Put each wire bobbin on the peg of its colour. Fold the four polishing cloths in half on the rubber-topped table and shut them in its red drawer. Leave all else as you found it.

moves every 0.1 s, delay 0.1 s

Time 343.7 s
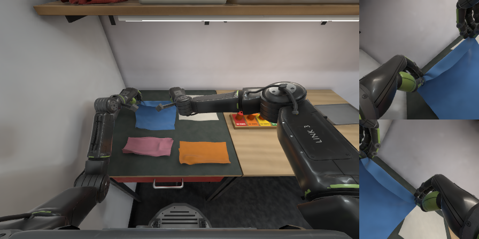C549 R489615386488588545479453586000t515543623i522555625m504553624r488549622l472552610e565554313 L442614386511589545478546414000t516456622i521441625m504443624r487445622l472444609e426616277 E500549

R501503518e489507501 L500502518
R501501518501500500500e488506501 L501501518
R501501518e486504501 L501502518
R501502518 L501502518
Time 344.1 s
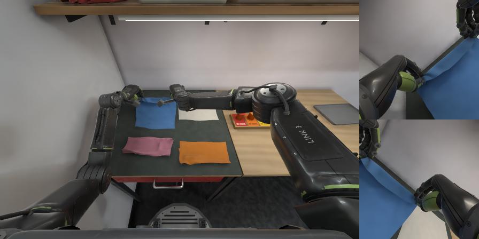C549 R489616395488588546478452585000t515543623i522555625m504553624r488549622l472552610e561556314 L442615396512588546478547415000t516456622i521441625m504443624r487445622l472444609e427612283 E500549

R501501518 L501501517
R501502517 L501501517e498487515
R501501517 L500501517e494485515
R502502517 L499501517e497484515
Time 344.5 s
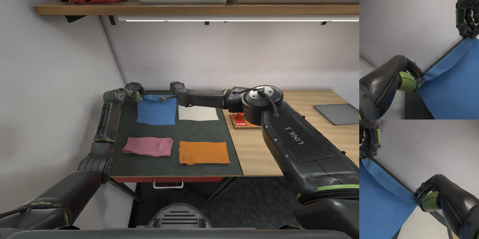C549 R489617403488588546478452585000t515543623i522555625m504553624r488549622l472552610e555558314 L443617403512588546478547415000t516456622i521441625m504443624r487445622l472444609e427607289 E500549

R501501515 L500500516
R501500513 L501500514
R502499508e487510498 L501500509
R502499503e494512498 L502499504
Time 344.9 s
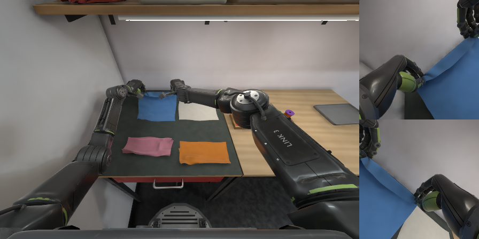C549 R489619411488588546478452585000t515543623i522555625m504553624r488549622l472552610e547561313 L442618412512588546478547415000t516456622i521441625m504443624r487445622l472444609e427600295 E500549

R501499500e495507498
hold
hold
hold
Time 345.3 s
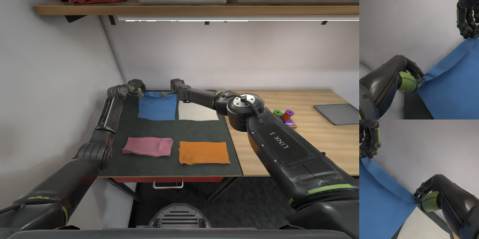C549 R489619413488588546478452585000t515543623i522555625m504553624r488549622l472552610e546563313 L442618413512588546478548415000t516456622i521441625m504443624r487445622l472444609e428599296 E500549

hold
hold
R502498498
R502498497
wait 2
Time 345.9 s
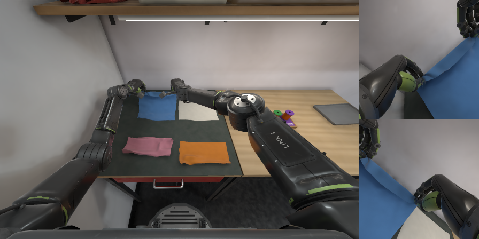C549 R489619413488588546479452585000t515543623i522555625m504553624r488549622l472552610e546563313 L442618413512588546478548415000t516456622i521441625m504443624r487445622l472444609e428599296 E500549

hold
R501497497 L501497498
R501495496 L501495496
R502491493 L501491493
R502488490 L501487490
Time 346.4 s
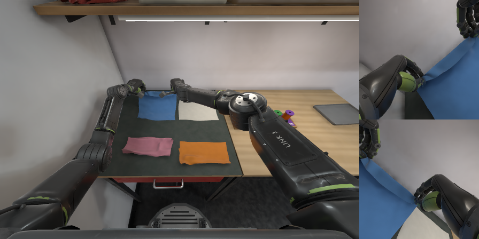C549 R489618412488588546478452585000t515543623i522555625m504553624r488549622l472552610e547563313 L442617412511588546478548415000t516456622i521441625m504443624r487445622l472444609e428600295 E500549

R502484488 L501484489
R502483487 L501483488
R502483486 L502483486
R502483485 L502483485
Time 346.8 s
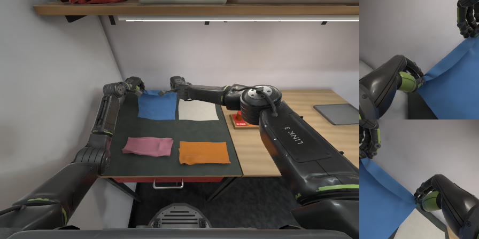C549 R490611407488588547479452585000t515543623i522555625m504553624r488549622l472552610e554557314 L443611408512588546478548415000t516456622i521441625m504443624r487445622l472444609e426602293 E500549

R502482483 L501482484
R502483481501500500500 L502482481501500499500
R502482479 L502482479
R502482478501500501500 L502482479
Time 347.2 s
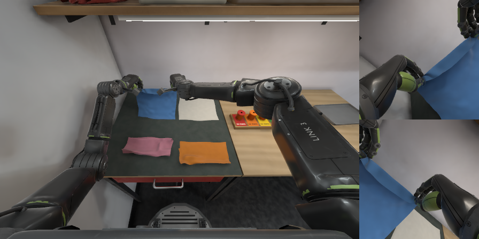C549 R490604400489587548479451585000t515543623i522555625m504553624r488549622l472552610e561551314 L443604400512587547478549415000t516456622i521441625m504443624r487445622l472444609e424605290 E500549

R501483478 L502482479
R502485478 L503484478501501500500
R502486478 L503486478
R502488478 L502488477500500500500
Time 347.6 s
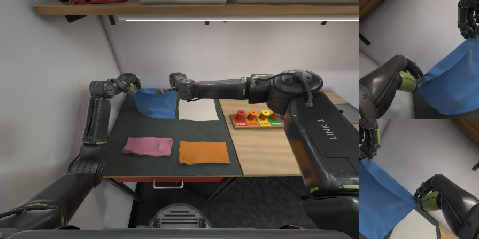C549 R491597391488587548479450584000t515543623i522555625m504553624r488549622l472552610e567546313 L443597391512587548478550416000t516456622i521441625m504443624r487445622l472444609e422608286 E500549

R502489477 L502489477
R502490477 L502490477
R502491477 L502490478
R502493478 L502492478
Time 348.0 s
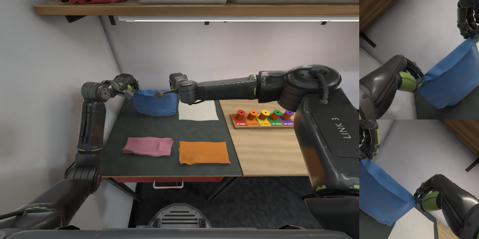C549 R491593381488587548479450584000t515543623i522555625m504553624r488549622l472552610e572543312 L444592382512587548478550416000t516456622i521441625m504443624r487445622l472444609e419611282 E500549

R502495479 L502494479
R501496480 L502496480
R501497481 L502497481e500506493
R501498481 L502498481e501506492
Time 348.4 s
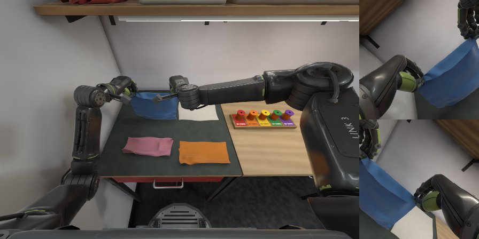C549 R491591372488587548479450584000t515543623i522555625m504553624r488549622l472552610e575541311 L444590373512587548478550416000t516456622i521441625m504443624r487445622l472444609e418613278 E500549

R501499482 L502498482
R501499484 L501498484
R501499488 L501499488
R501499492 L501499491
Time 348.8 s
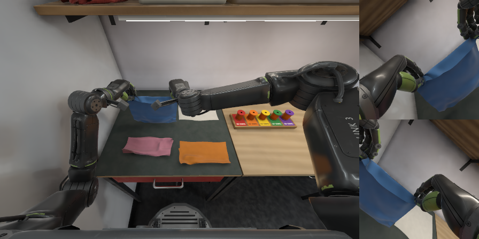C549 R492591365488587548479450584000t515543623i522555625m504553624r488549622l472552610e577540310 L445590366512587548478550416000t516456622i521441625m504443624r487445622l472444609e417615274 E500549

R501499494 L501499494
R501499495 L501498496
L501498497
hold
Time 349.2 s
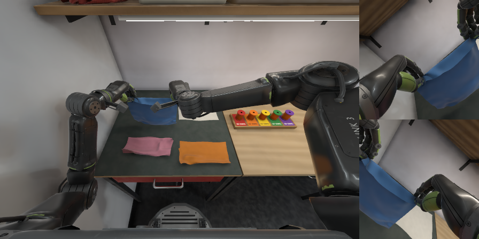C549 R492591363488587548479450584000t515543623i522555625m504553624r488549622l472552610e577540310 L445590364512587548478550416000t516456622i521441625m504443624r487445622l472444609e417616272 E500549

hold
hold
hold
hold
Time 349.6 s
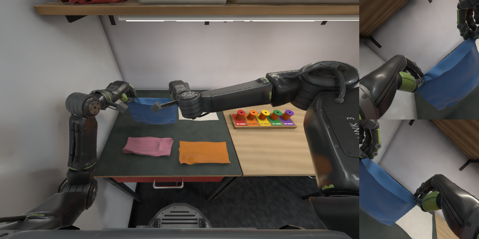C549 R492591363488587548479450584000t515543623i522555625m504553624r488549622l472552610e577540310 L445590364512587548478550416000t516456622i521441625m504443624r487445622l472444609e417616272 E500549

R500499499
hold
hold
hold
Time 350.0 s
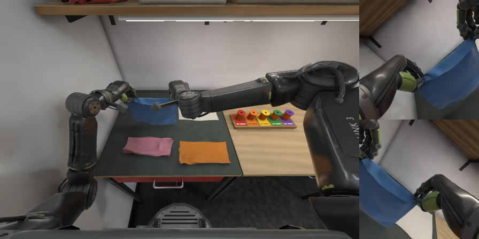C549 R492591363488587548479450584000t515543623i522555625m504553624r488549622l472552610e577540310 L445590364512587548478550416000t516456622i521441625m504443624r487445622l472444609e417616272 E500549

hold
hold
hold
hold
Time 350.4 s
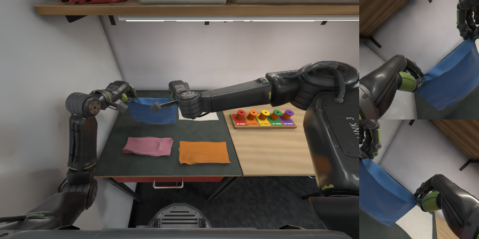C549 R492591363488587548479451584000t515543623i522555625m504553624r488549622l472552610e577540310 L445590364512587548478550416000t516456622i521441625m504443624r487445622l472444609e417616272 E500549

hold
hold
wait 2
B494500500
B481500500
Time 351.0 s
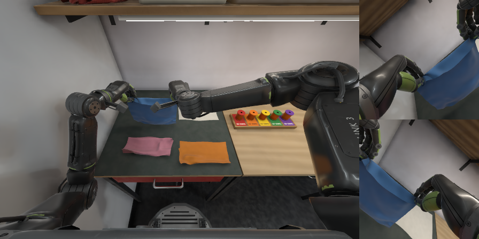C549 R491591363488587548479451584000t515543623i522555625m504553624r488549622l472552610e577540310 L445590364512587548478550416000t516456622i521441625m504443624r487445622l472444609e417616272 E500549

R501497496501500500500 B468500500
B463500499
B470500499
R501500501 B485500500
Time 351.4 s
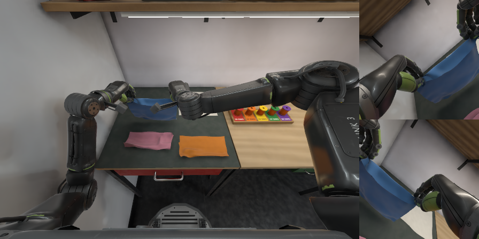C549 R491590362488587548479450584000t515543623i522555625m504553624r488549622l472552610e577540309 L445590362512587548478550416000t516456622i521441625m504443624r487445622l472444609e417616271 E500549

L501504509
hold
hold
hold
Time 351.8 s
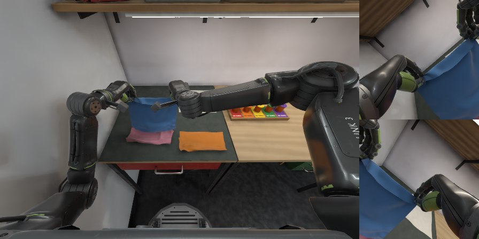C549 R492591364488587548479450584000t515543623i522555625m504553624r488549622l472552610e577540311 L445590365512587548478549416000t516456622i521441625m504443624r487445622l472444609e417616273 E500549

hold
hold
hold
hold
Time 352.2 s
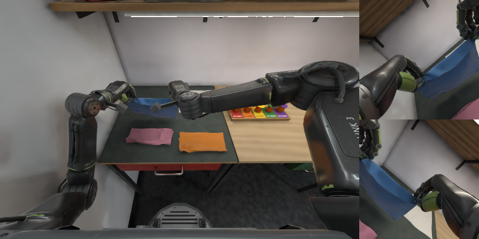C549 R491590363488587549479450584000t515543623i522555625m504553624r488549622l472552610e577540311 L445590363512587548478550416000t516456622i521441625m504443624r487445622l472444609e417616272 E500549

hold
hold
hold
hold
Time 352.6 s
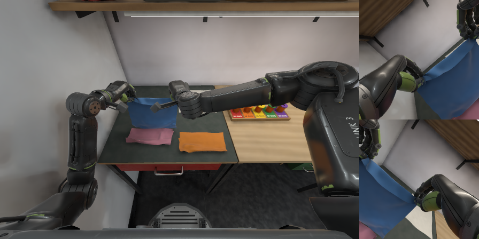C549 R492591363488587548479450584000t515543623i522555625m504553624r488549622l472552610e577540310 L445590364512587548478550416000t516456622i521441625m504443624r487445622l472444609e417616272 E500549

hold
hold
hold
hold
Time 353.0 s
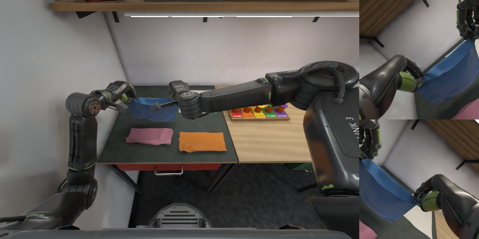C549 R492591363488587548479450584000t515543623i522555625m504553624r488549622l472552610e577540310 L445590364512587548478550416000t516456622i521441625m504443624r487445622l472444609e417616272 E500549

hold
hold
hold
hold
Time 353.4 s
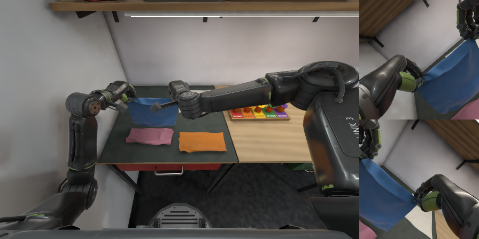C549 R492591363488587548479450584000t515543623i522555625m504553624r488549622l472552610e577540310 L445590364512587548478550416000t516456622i521441625m504443624r487445622l472444609e417616272 E500549

hold
hold
hold
hold
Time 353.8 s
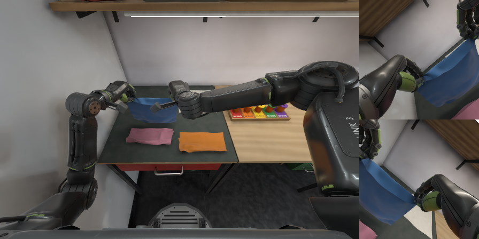C549 R492591363488587548479450584000t515543623i522555625m504553624r488549622l472552610e577540310 L445590364512587548478550416000t516456622i521441625m504443624r487445622l472444609e417616272 E500549

hold
hold
hold
hold
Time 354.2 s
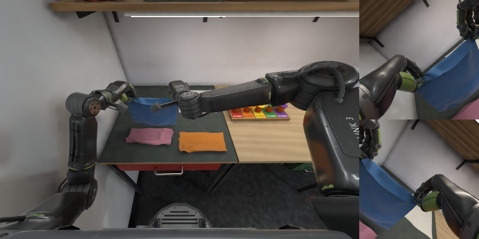C549 R492591363488587548479450584000t515543623i522555625m504553624r488549622l472552610e577540310 L445590364512587548478550416000t516456622i521441625m504443624r487445622l472444609e417616272 E500549

hold
hold
hold
hold
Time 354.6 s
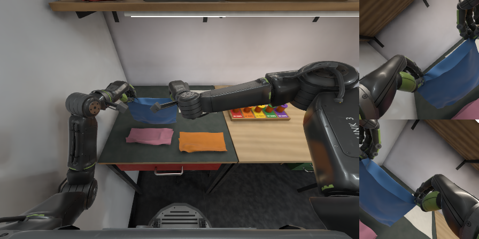C549 R492591363488587548479450584000t515543623i522555625m504553624r488549622l472552610e577540310 L445590364512587548478550416000t516456622i521441625m504443624r487445622l472444609e417616272 E500549

hold
hold
hold
hold
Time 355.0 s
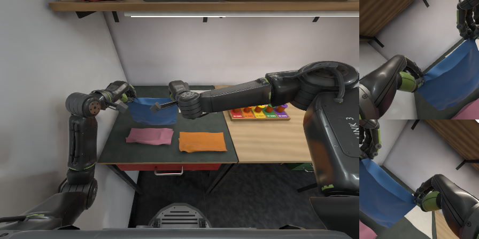C549 R492591363488587548479450584000t515543623i522555625m504553624r488549622l472552610e577540310 L445590364512587548478550416000t516456622i521441625m504443624r487445622l472444609e417616272 E500549

hold
hold
hold
hold
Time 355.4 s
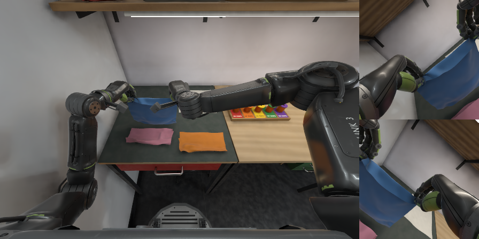C549 R492591363488587548479450584000t515543623i522555625m504553624r488549622l472552610e577540310 L445590364512587548478550416000t516456622i521441625m504443624r487445622l472444609e417616272 E500549

hold
hold
hold
hold
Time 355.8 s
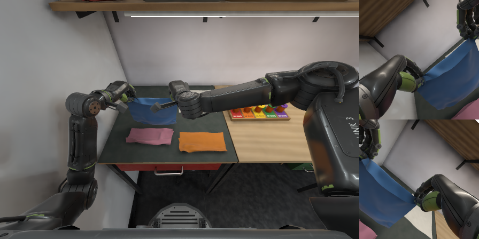C549 R492591363488587548479450584000t515543623i522555625m504553624r488549622l472552610e577540310 L445590364512587548478550416000t516456622i521441625m504443624r487445622l472444609e417616272 E500549

hold
hold
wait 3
R501500500 L501500500
R501503502 L500503501
